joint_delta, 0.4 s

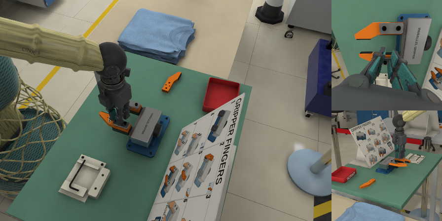R joints 142 7 33 93 -29 -61 145, 756 -9 103, 0 -1 -100, 96 -27 0, 16. Torso joints 456. Camera 1060 -401 787, -21 55 -81, 92 38 2

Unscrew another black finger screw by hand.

R513471464497544516569484
